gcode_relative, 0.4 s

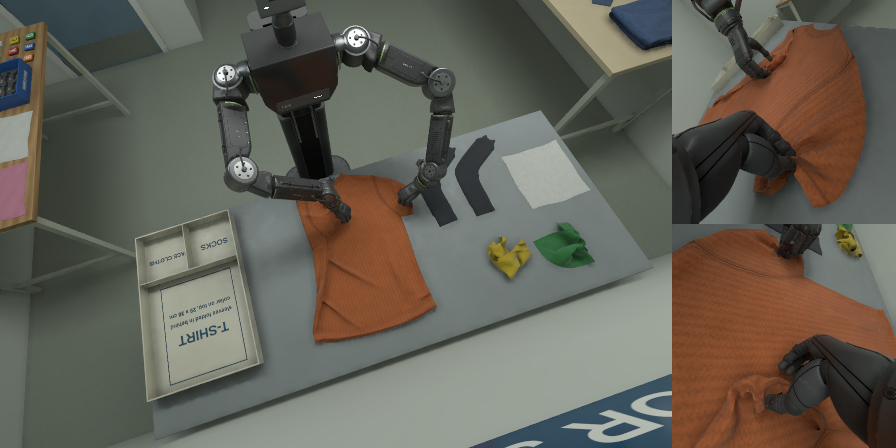R 446 10 30, -20 -26 -95, 58 74 -32, 35, tips 13 15 105, 17 63 105, 3 63 105, -11 63 102, -23 65 91. L 470 285 14, 0 0 -100, -14 99 0, 0, tips 12 -31 105, 18 -43 106, 3 -42 105, -11 -39 102, -23 -40 92. Base. Camera 925 -74 1187, -35 5 -93, 31 95 -7

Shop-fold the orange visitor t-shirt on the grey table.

T1 G91 G1 X1.0 Y1.6 Z6.0 A8.9 B-6.8 C-0.6 S35.6
T2 G91 G1 X-0.1 Y0.3 Z-0.1
